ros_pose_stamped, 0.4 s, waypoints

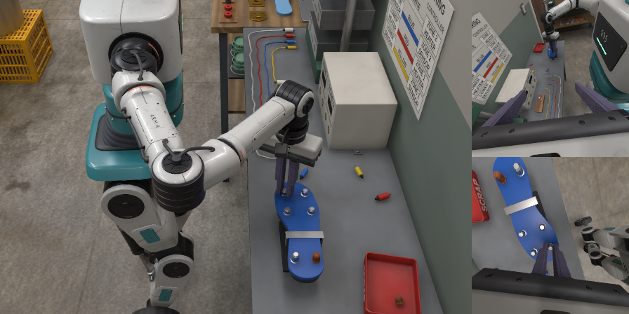R 366 -339 95, 0 0 -100, -85 52 0, 13. L 318 175 362, 18 -73 -66, -98 -14 -11, 128. Base. Camera 185 -1132 956, 6 73 -69, 100 -8 0
right_pose: {position: {x: 0.3657, y: -0.3390, z: 0.0953}, orientation: {x: -0.489, y: 0.872, z: 0.000, w: 0.000}}
right_gripper: {position: 0.0131}
left_pose: {position: {x: 0.3179, y: 0.1748, z: 0.3616}, orientation: {x: 0.671, y: -0.615, z: 0.345, w: 0.230}}
left_gripper: {position: 0.1280}
base: {forward: 0.0000, left: 0.0000, turn_left: 0.000}

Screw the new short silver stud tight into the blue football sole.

right_pose: {position: {x: 0.3656, y: -0.3390, z: 0.0954}, orientation: {x: -0.566, y: 0.824, z: 0.000, w: 0.000}}
right_gripper: {position: 0.0251}
left_pose: {position: {x: 0.3178, y: 0.1748, z: 0.3616}, orientation: {x: 0.671, y: -0.615, z: 0.345, w: 0.230}}
